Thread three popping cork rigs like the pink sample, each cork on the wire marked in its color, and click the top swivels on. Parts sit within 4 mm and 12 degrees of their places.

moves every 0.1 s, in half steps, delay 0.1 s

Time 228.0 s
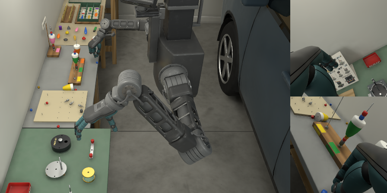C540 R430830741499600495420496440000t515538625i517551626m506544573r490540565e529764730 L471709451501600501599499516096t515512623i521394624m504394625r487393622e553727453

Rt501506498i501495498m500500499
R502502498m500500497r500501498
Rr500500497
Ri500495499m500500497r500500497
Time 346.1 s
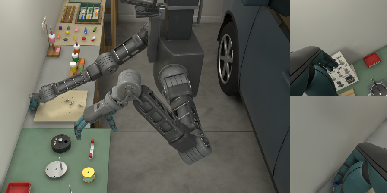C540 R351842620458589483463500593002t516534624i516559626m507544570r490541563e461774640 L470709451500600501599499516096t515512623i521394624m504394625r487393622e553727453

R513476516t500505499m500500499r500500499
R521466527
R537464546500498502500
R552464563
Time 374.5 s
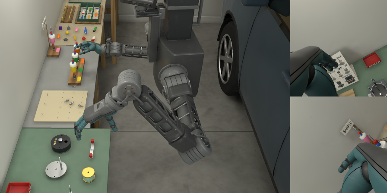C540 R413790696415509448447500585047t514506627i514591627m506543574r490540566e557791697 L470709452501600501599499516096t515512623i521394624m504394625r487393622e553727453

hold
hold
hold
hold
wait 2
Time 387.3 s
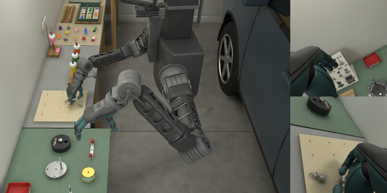C540 R414837634500600500436500423011t517528606i518566607m506544574r490540566e501789705 L470709452500600501599499516096t515512623i521394624m504394625r487393622e553727453

R524526475
R519526482500498500500
R511522492e508512488
R502516498
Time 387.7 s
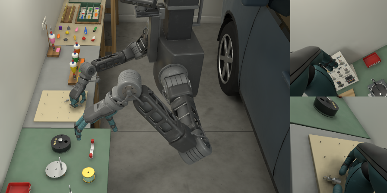C540 R418842630500600500437500422011t517528606i518566607m506544574r490540566e504791703 L471709451501600501599499516096t515512623i521394624m504394625r487393622e553727453

R502510498
R500504500
hold
hold
R500500500
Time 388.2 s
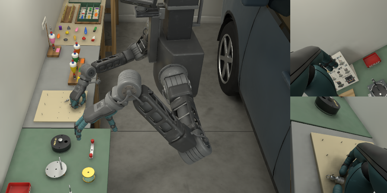C540 R418844629500600500437500422011t517528606i518566607m506544574r490540566e505792702 L470709452501600501599499516096t515512623i521394624m504394625r487393622e553727453

Rt500505500i500495500
hold
R500502500
Ri501495500
hold
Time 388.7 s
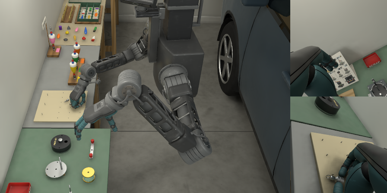C540 R418844629500600500437500422004t517533606i518562607m506543574r490540566e505792702 L470709452500600501599499516096t515512623i521394624m504394625r487393622e553727453

Rt500501500i500495500
Rt500503500i500495500
Rt501499500i500499500
Rt501501498i501498498m500500498r500500498
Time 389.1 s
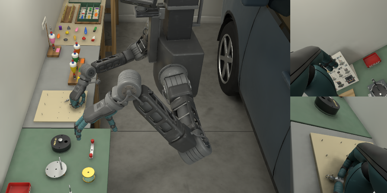C540 R418844629500600500437500422002t517534607i518558608m506543574r490540566e505792702 L470709451500600501599499516096t515512623i521394624m504394625r487393622e553727453

Rm500500497r500500497
Rt500503499i500497499m500500497r500500497
Rm500500497r500500497
Rm500500497r500500497
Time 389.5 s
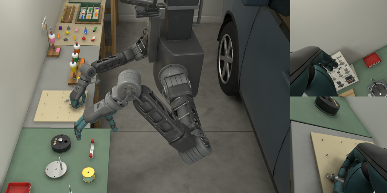C540 R418844629500600500437500422001t518534605i519557607m506544571r490540563e505792702 L470709452500600501599499516096t515512623i521394624m504394625r487393622e553727453

Rm500500497
Rt500503499m500500497r500501498
hold
hold
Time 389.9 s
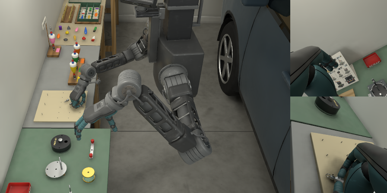C540 R418844629500600500437500422001t518534606i518557607m506544567r490541560e505792702 L470709451500600501599499516096t515512623i521394624m504394625r487393622e553727453

R500494502t500506498i501494498
R501486504t501510495i502490495r500501499
R500472510494504501500t501512494i502488493m500501498r500501498
R501462518488508502500
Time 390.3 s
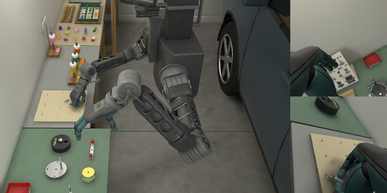C540 R418842630500600500437500422000t518536606i519557608m506544566r490542559e505792702 L470709452501600501599499516096t515512623i521394624m504394625r487393622e553727453

R504454530480516502500t501513494i500488493m500501498r500501498
R505450538474520501500m500501498
R506450546470522502500t505513493i497489493
R507452550468522502500
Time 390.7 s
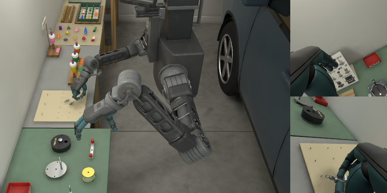C540 R419833636498599484429487431000t516536606i518556608m506545563r490543557e510789708 L470709452500600501599499516096t515512623i521394624m504394625r487393622e553727453

R508458551468524502500
R506462556470524502500
R505468558470522502500e559488513
R503472562470522502500
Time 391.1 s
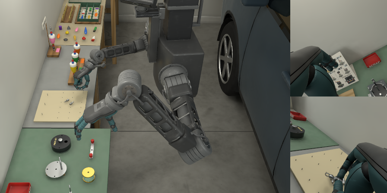C540 R420823646492593463419473448000t519536606i519556608m506545563r490543557e522784715 L470709451500600501599499516096t515512623i521394624m504394625r487393622e553727453

R503476562469522500500
R502478565469522500500t501512493r499500499
R500480565468524502500
R500482563468524502500
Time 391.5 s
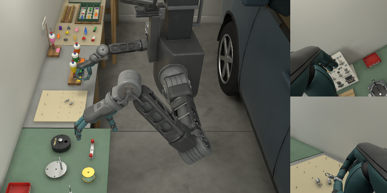C540 R420818659485582445412463469000t519536606i519556608m506545563r490543556e534783716 L470709452500600501599499516096t515512623i521394624m504394625r487393622e553727453

R501484563470522502500
R502484565470522502500
R500484565470524502500
R500486563470524502500
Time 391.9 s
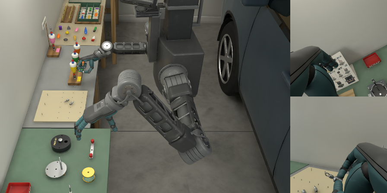C540 R420814672474568431410458493000t519536606i519556608m506545563r489543556e543788709 L470709452500600501599499516096t515512623i521394624m504394625r487393622e553727453

R500486563470522502500
R498486565470522502500
R498488565470522502500
R500488565468522502500
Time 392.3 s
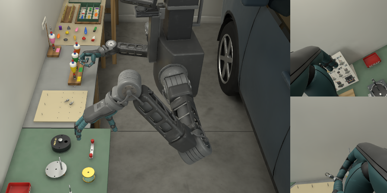C540 R419810685461552424411458517000t519536606i519556608m506545563r489543556e546792702 L470709452500600501599499516096t515512623i521394624m504394625r487393622e553727453

R500488563468524502500
R498488564470524502500e503510481
R498488564470524502500
R498488564470522502500t500512493i503487491
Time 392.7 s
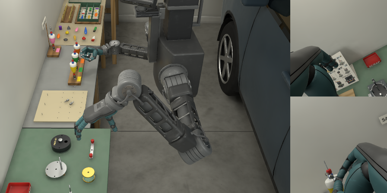C540 R418807698448533421416464540000t519536606i519556608m506545563r489543556e547795696 L470709451500600501599499516096t515512623i521394624m504394625r487393622e553727453

R499490561470522502500
R497490562470524502500
R497490562470524502500
R497490562470522502500
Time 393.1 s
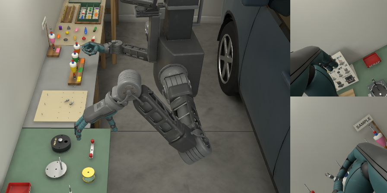C540 R417804712435516426425475561000t518536606i519556608m506545563r489543556e547798693 L470709452500600501599499516096t515512623i521394624m504394625r487393622e553727453

R497492562468524502500
R495492560468524502500e495504497
R493498558470524502500
R488504555472522501500
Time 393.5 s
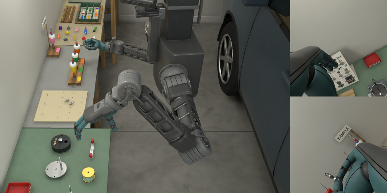C540 R416801725424499436436490576000t518536606i519556608m506545563r489543556e545799691 L470709451501600501599499516096t515512623i521394624m504394625r487393622e553727453

R480506536476518500500
R475506517480514500500
R476502502488510500500
R481500495492506501500
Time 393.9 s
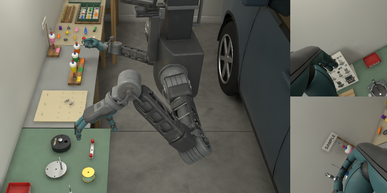C540 R411802732416489446446503584000t518536606i519556608m506545563r489543556e542800690 L470709451501600501599499516096t515512623i521394624m504394625r487393622e553727453

R491502494
R497502496
hold
Rt499512494
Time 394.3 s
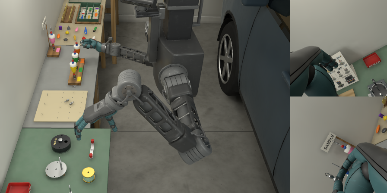C540 R409802731416487448447505585000t518536606i519556608m506545563r489543556e540801689 L470709452501600501599499516096t515512623i521394624m504394625r487393622e553727453

hold
hold
R494488503502500500500
R489474508504500501500
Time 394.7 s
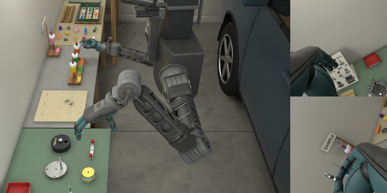C540 R409802731416487448447505585000t517536606i519556608m506545563r489543556e540801689 L470709452501600501599499516096t515512623i521394624m504394625r487393622e553727453

R481460516507500503500
R471456520507500503500
R462468525507500503500
R460486528507500503500
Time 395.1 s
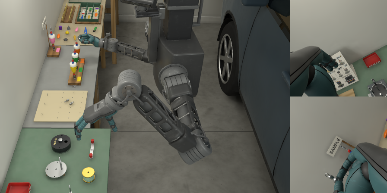C540 R405794734416488447447500585000t517536606i519556608m506545563r489543556e537799694 L470709452501600501599499516096t515512623i521394624m504394625r487393622e553727453

R471500520506500501500
R485506509
R494508503
hold
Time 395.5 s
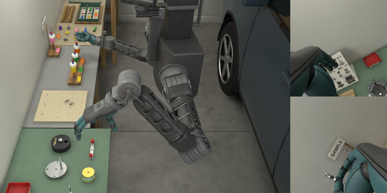C540 R399794738416489447447497585000t517536606i519556608m506545563r489543556e530799696 L470709452501600501599499516096t515512623i521394624m504394625r487393622e553727453

hold
hold
R503502504
R505504503
R503504504
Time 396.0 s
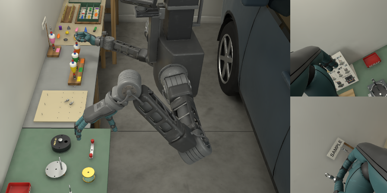C540 R399794738416489447447497585000t517536606i519556608m506545563r489543556e529799696 L470709452501600501599499516096t515512623i521394624m504394625r487393622e553727453

R502506502
R500506500
hold
R500506500
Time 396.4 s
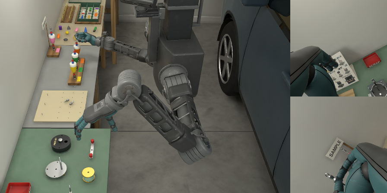C540 R400795738416489447447497585000t517536606i519556608m506545563r489543556e529800695 L470709452500600501599499516096t515512623i521394624m504394625r487393622e553727453

hold
hold
R502498500
R502492500
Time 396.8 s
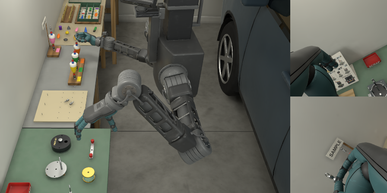C540 R400795738416489447447497585000t517536606i519556608m506545563r489543556e529800695 L470709452500600501599499516096t515512623i521394624m504394625r487393622e553727453

R504492499e507496507
R504494499e507496503
Re504498501
hold
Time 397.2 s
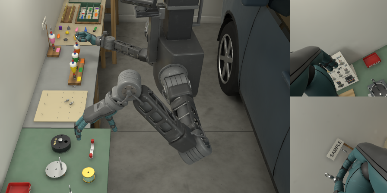C540 R400794738416489447447497585000t517536606i519556608m506545563r489543556e530799696 L470709452500600501599499516096t515512623i521394624m504394625r487393622e553727453

hold
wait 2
R500504500
R498508500
R498508500
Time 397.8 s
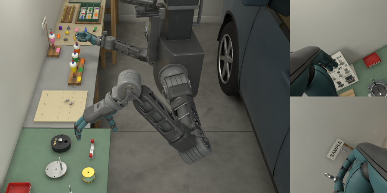C540 R400794738416489447447497585000t517536606i519556608m506545563r489543556e530799696 L470709452501600501599499516096t515512623i521394624m504394625r487393622e553727453

R500506498
R500506500
R500508500
hold
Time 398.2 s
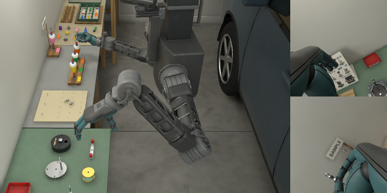C540 R400795738416489447447497585000t517536606i519556608m506545563r489543556e529799695 L470709452500600501599499516096t515512623i521394624m504394625r487393622e553727453

hold
R502500500
R502494500
R496492499
